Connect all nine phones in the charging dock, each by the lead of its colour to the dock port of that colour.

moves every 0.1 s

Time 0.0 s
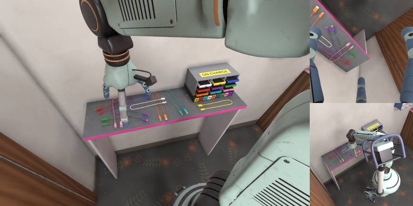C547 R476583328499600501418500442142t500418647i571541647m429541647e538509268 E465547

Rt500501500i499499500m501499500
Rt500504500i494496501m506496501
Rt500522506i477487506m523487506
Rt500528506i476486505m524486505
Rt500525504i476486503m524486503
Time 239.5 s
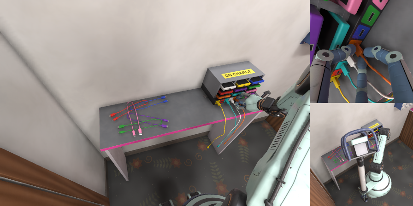C550 R626662391482567572518574436015t500479647i511508645m491507644e597552310 E485550

Rt500493500i506504500m493505499
Rt500496502i502501501m491505501
Rt500500502i499500501m490507503
Rt500500503i498499501m491507505
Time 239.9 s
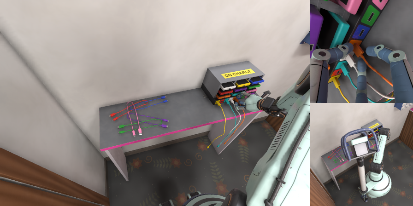C550 R626662391482567572518574436025t500475649i514510646m484511645e597552310 E485550

Rt500502501i498499500m499501503
Rt500503499i500498501m503497501
Rt500503498m504496500
Rt500502498
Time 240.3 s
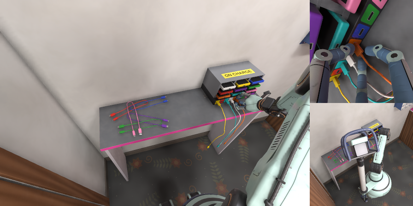C550 R626662391482567572518574435021t500478648i513508646m486510647e597552310 E485550

R500500500
hold
R500498498
R500491490499500500500m500499500
R496486483499498499500
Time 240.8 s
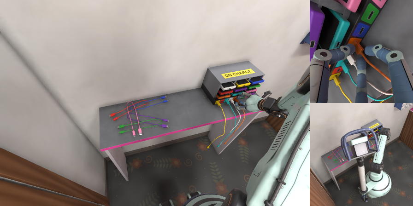C550 R626660389482568572519574435019t500478647i513508647m487508646e597550309 E485550

R480485480497493498500t500501499
R463489480495488497500
R450493483494482495500
R443496485493477494500
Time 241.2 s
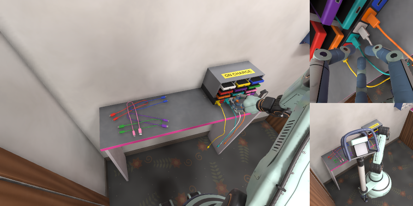C550 R612655380475573564533569435018t500479646i513508647m487508646e590541305 E485550

R440498486493473492500
R441499487494471491500
R443499488495470491500
R445499488496469491500
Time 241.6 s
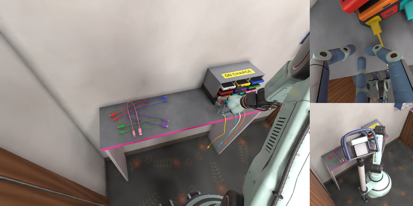C550 R586655374463582544566556451018t500479646i513508647m487508646e578535306 E485550

R448499489497468491500
R451498490498469491500
R452499490498469491500
R454499490499469492500
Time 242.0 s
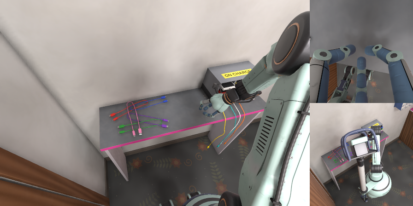C550 R564655368460589523589544486018t500479646i513508647m487508646e566531306 E485550

R455499491500469492500
R457499491500470492500
R457499490501469492500
R457499491502469493500
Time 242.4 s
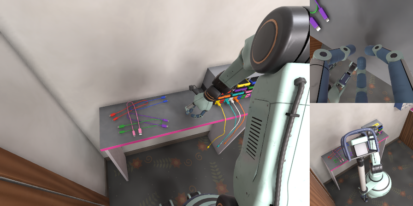C550 R545655363466594506590531529018t500479646i513508647m487508646e555529306 E485550

R457499491502470493500
R457499491502470493500
R457499490502470493500
R457499490503469494500
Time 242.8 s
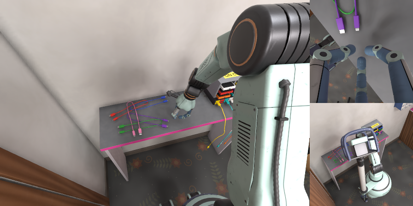C550 R526654359477597495571520568018t500479646i513508647m487508646e543529305 E485550

R457499490504470494500
R455499490504470494500
R453499489504470495500
R452499489504469495500
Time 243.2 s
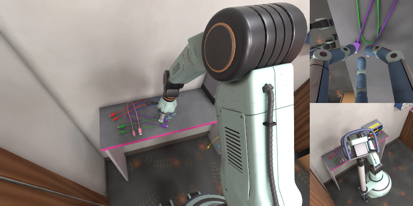C550 R507654354489599494534510594018t500479646i513508647m487508646e532528302 E485550

R450500488505469496500
R449501488505471497500
R451503488505473497500
R457506489504477497500
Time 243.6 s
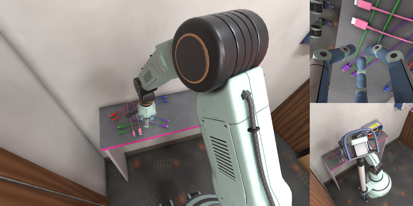C550 R485655349498600499490501599018t500479646i513508647m487508646e520530300 E485550

R472513492502486498500
R486517496500494500500
R496511499
R500503500500500500500
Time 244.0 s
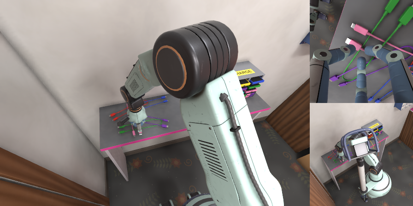C550 R477660346500600500476500597018t500479646i513508647m487508646e514534301 E485550

hold
R500500500
Rt500488500
hold
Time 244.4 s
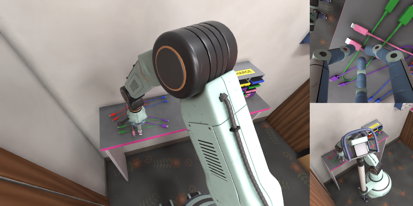C550 R477660346500600500476500597020t500477646i513508647m487508646e514534301 E485550

hold
hold
hold
hold
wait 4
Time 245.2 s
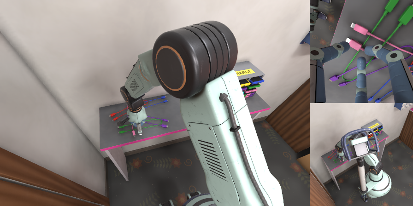C550 R477660346500600500476500597026t500468646i513508647m487508646e514534301 E485550

R500501498500502500500
R500501497500503500500
R500501498500502500500
hold
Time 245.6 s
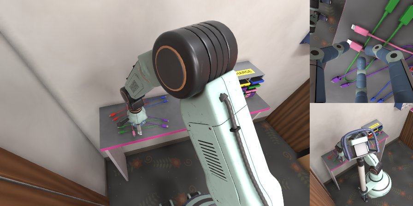C550 R477660346500600500479500598026t500468646i513508647m487508646e514534301 E485550

hold
hold
R501504500
R501509500
R501509501
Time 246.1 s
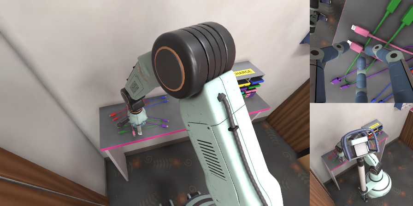C550 R477662346500600500479500598026t500468646i513508647m487508646e513535302 E485550

R501507501
R500505500
R500504500
R500503500
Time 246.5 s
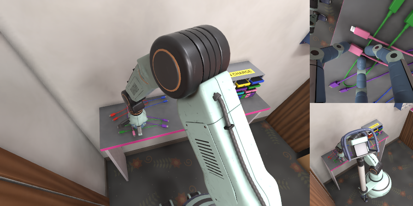C550 R477665346500600500479500598026t500468646i513508647m487508646e512536303 E485550

R500502500
Rt500502500
hold
Rt500503501
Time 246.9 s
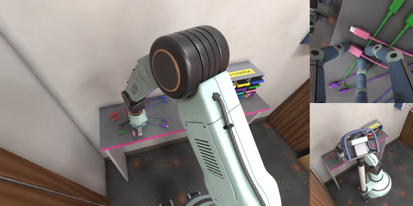C550 R477665346500600500479500598025t500469646i513508646m487508646e512536303 E485550

Rt500503501
hold
R500502500t500501499
Rt500499499
Rt500498498
Rt500497498
Rt500497499
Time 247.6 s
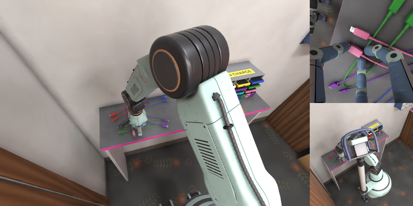C550 R477665346500600500479500598026t500467645i513507646m487508647e512537303 E485550

Rt500499500
Rt500501501
R501502500
R501503500t500502501
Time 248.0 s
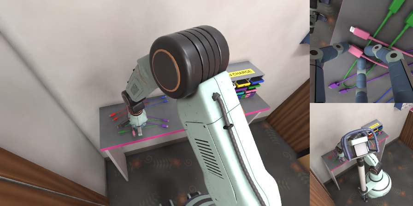C550 R477665346500600500479500598026t500467646i513507646m487508647e512537303 E485550

Rt500503502
Rt500504502
hold
R500504500t500503500
Rt500501498i497498500m503498500
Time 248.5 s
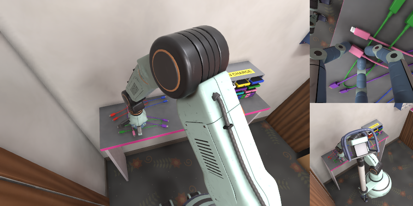C550 R477665346500600500479500598025t500470648i513508646m487508647e512537303 E485550

Rt500500497i489493496m515491494
Rt500499497m515490494
Rt500498498i485491494m515489493
Rt500501499i484492493m516488490
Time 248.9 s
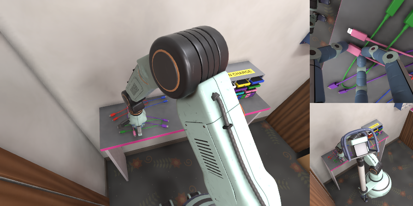C550 R477665346500600500479500598017t500464645i507503645m495503645e512537303 E485550

Rt500505500i483493492m517487487
Rt500511501i481494489m518488485
hold
R501503499i497501498m504501498
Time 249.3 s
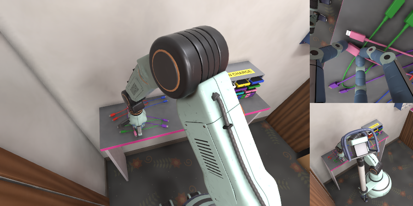C550 R477665346500600500479500598015t500464648i505501645m495501645e512537303 E485550

Rm506501495
Ri496499496m508501493
Ri492496494m510498492
Ri490493493m514495490
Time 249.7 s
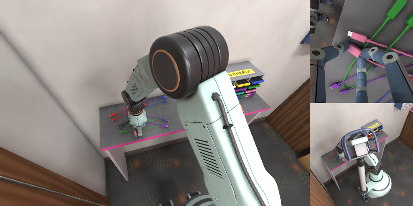C550 R477665346500600499479501598015t500467648i505504644m494504644e512537303 E485550

Ri488491492m514494492
R500502502m512494493
R500500501m507496497
R500498500m505498498
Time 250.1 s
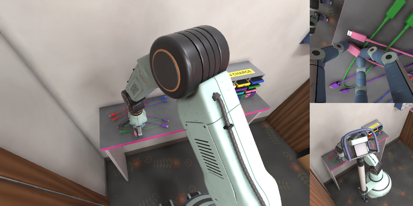C550 R477665346500600499479501598015t500466648i505502644m494503644e512536303 E485550

R501497499m507497497
R501497499i487492492m511496495
hold
Ri497500499m504500499
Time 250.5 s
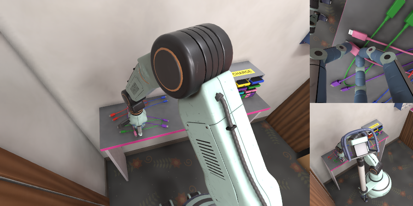C550 R477664345500600500479500598010t500472647i505500644m494501645e513535302 E485550

hold
Ri496501498m504500498
Ri493500495m507500495
Ri491499494m510499494
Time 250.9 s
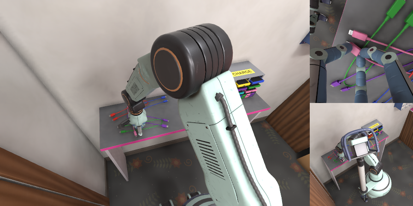C550 R477664345500600500479500598010t500473647i505502644m494503644e513535302 E485550

Ri489499493m512498493
Ri492498496m510498495
R500500501i495499498m505498498
Ri496499498m504498498
Ri496498498m505498497
Ri493497497m508497496
Ri490496495m511495494
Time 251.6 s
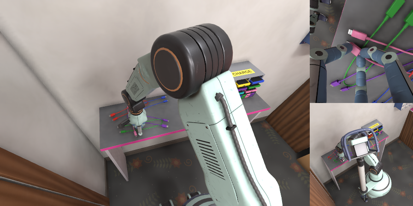C550 R477664345500600500479500598010t500473647i506502644m494503645e513535302 E485550

Ri487495493m513494492
R500501500i485495492m515494490
Ri492498496m508498495
Ri496499497m505499497
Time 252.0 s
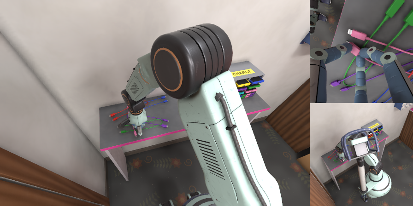C550 R477664346500600500479500598010t500473647i505502645m494502645e513536302 E485550

Ri497500498m504499498
Ri495499497m506499497
R500500500t500506500i492498495m509498495
Rt500508503i489497493m512496493
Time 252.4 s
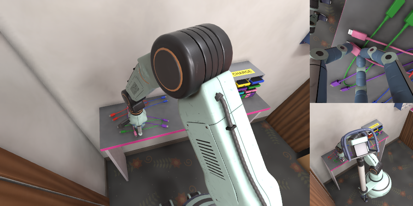C550 R477664345500600500479500598010t500474647i505503644m494503645e513536302 E485550

Ri487496492m514495491
Ri491497494m511496493
Ri495498497m506497497
Ri496498498m504498498
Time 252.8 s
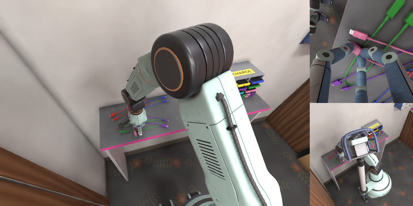C550 R477663345500600499479501598009t500476650i506503645m495504645e513535302 E485550

Rm504497497
Ri493496495m507495494
Ri489494493m510493492
Ri487492491m512491491
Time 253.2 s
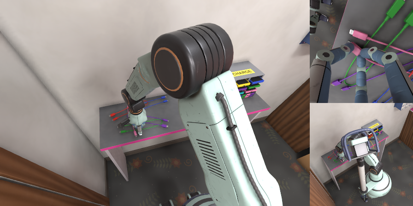C550 R477663345500600499479501598008t500476651i505503644m494503645e513535302 E485550

Ri486492490m513491490
Ri489494492
Ri494497497m507497496
Ri496499498m505498498
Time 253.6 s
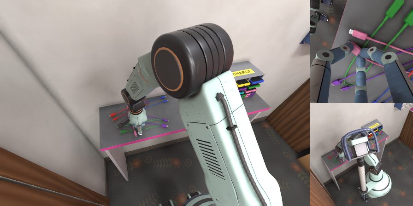C550 R477663345500600499479501598009t500475651i505503645m494503645e513535302 E485550

Rm504499498
R500502500i493497496m508496495
R500500500i491495493m511494492
R500498500i488493491m513492491
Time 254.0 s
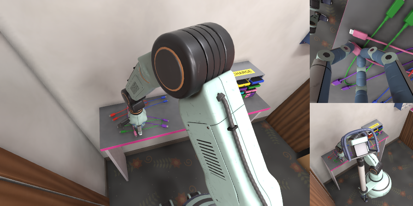C550 R477662345500600499479501598008t500476651i505503644m494503645e513535302 E485550

R500497499i487492490m514492490
R500497499i493497496m509496495
R500497499i495499498m505499497
Ri496500499m505499498
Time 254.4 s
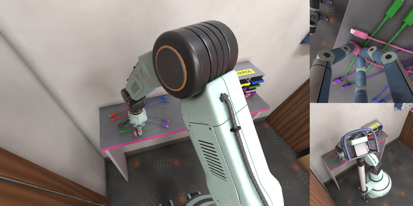C550 R477661345500600500479500598007t500477651i506502644m495502644e514534301 E485550

Ri495499498m507498496
Rt500504500i492497496m510497494
Rt500505500i489496493m513495491
Rt500520494i486495491m515494490
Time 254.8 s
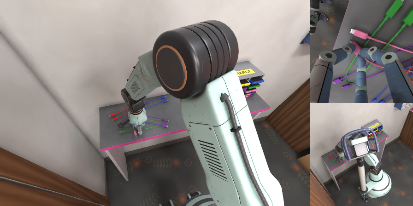C550 R477661345500600500479500598006t500479651i506503645m495503645e514534300 E485550

Rt500525489i485494490
Rt500526486i492496495m507496495
R500500500t500525486i495496497m507493495
Rt500523485i496494497m510488492
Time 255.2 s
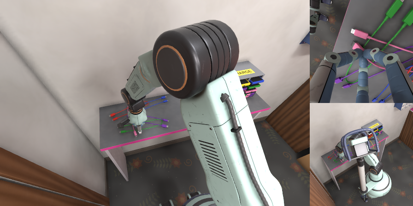C550 R477661345500600500479500598001t500496644i506509646m494509646e514534300 E485550

Rt500517488m510486491
Rt500509493
Rt500500499i496491496
Rt500492505i496492497
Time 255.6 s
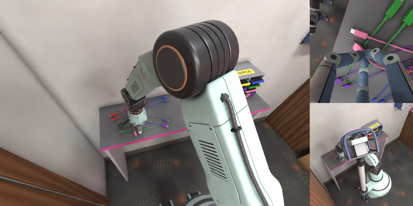C550 R477661345500600500479500598000t500497642i506509646m495509646e514534300 E485550

hold
hold
hold
hold
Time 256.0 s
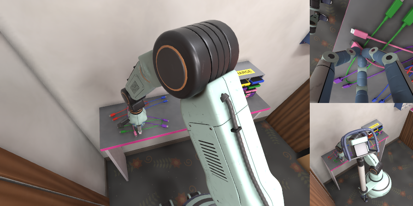C550 R477661345500600500479500598002t500489647i506506646m494506646e514534300 E485550

R500495500
R500490500
R500492500
Rt500503499i496496497m510489491
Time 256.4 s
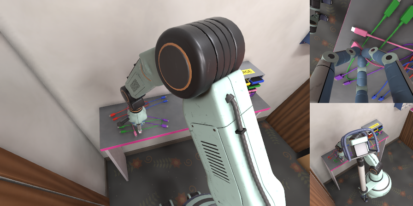C550 R477658345500600500479500598002t500489647i506505646m494505646e515532299 E485550

R500500500t500504499i496495497
Rt500505499m510488491
R500498498t500506498
R503490491t500507498
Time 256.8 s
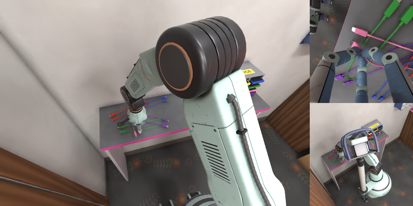C550 R478657344500600500479500598002t500489647i506505646m494505646e515532299 E485550

R506481483501500501500
R508473476502500501500
R508466473503500501500
R507460477503500502500
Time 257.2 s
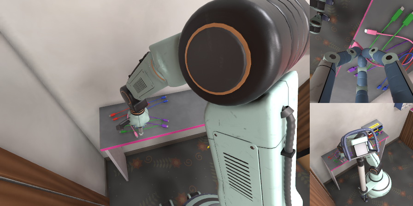C550 R481644334498600504479495598002t500490648i506506646m495506646e522522288 E485550

R506457484502500502500
R504454493503500502500
R502453500503500502500
R500454506503500502500
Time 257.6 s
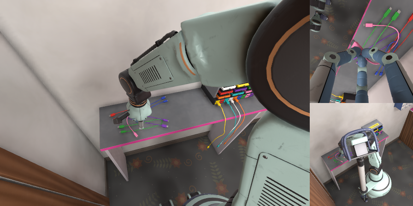C550 R482624331494599509480490597002t500490648i506506646m494506646e533513274 E485550

R499454511503500502500
R498455514504500502500
R498455516504500502500
R498456518504500502500
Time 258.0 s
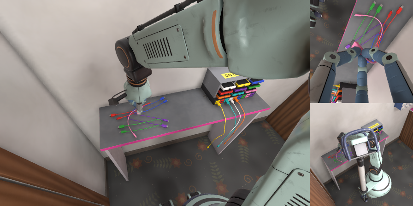C550 R482604337491598515480484597002t500490648i506506646m494506646e539511267 E485550

R497456520504500502500
R497458521504500502500
R497459522504500502500
R498459524504500502500
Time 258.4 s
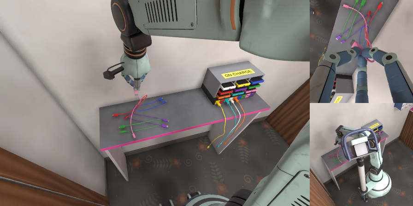C550 R481585347488597521480477595002t500490648i506506646m494506646e540510266 E485550

R498459524504500502500
R497459523503500502500
R497458521503500502500
R498456516503500501500
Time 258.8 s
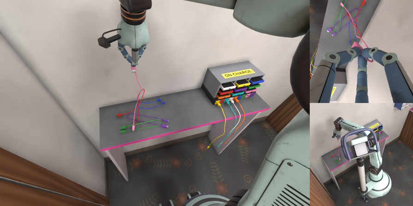C550 R480566356485596525481473594002t500490648i506506646m494506646e538511269 E485550

R499455511502500501500
R499459505
R499466502
R500481501501500500500
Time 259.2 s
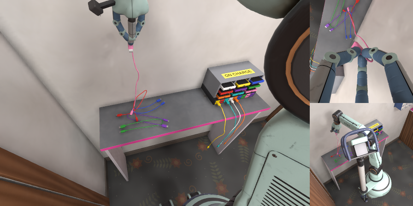C550 R480549358484595526481471594002t500490648i506506646m494506646e536513273 E485550

R500494500
hold
R500500500
hold
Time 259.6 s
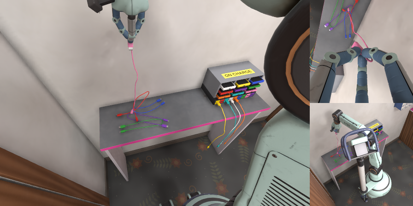C550 R480549358484595527481471594002t500490648i506506646m494506646e536513273 E485550

hold
hold
hold
hold
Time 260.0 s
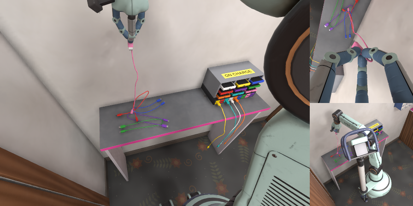C550 R480549358484595527481471594002t500490648i506506646m494506646e536513273 E485550

hold
hold
hold
hold
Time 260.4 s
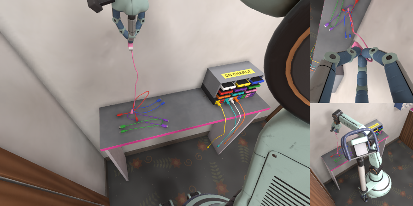C550 R480549358484595527481471594002t500490648i506506646m494506646e536513273 E485550

R495500500500513500500
R491500500500525500500
R489501500500529500500
R489501500500530499500
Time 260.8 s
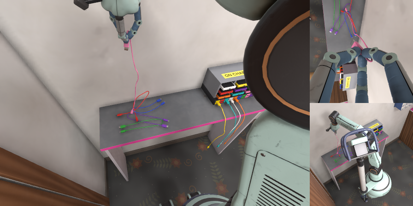C550 R476549358494595530515471595002t500490648i506506646m494506646e533514274 E485550

R490500500501530499500
R490500500501529500500
R490501500500529500500
R490501501500530500500
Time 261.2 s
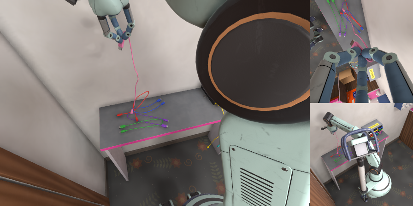C550 R472549358508595529555471579002t500490648i506506646m495506646e524518280 E485550

R489501501500529500500
R489500501501529500500
R490500501501530499500
R490501501500530499500
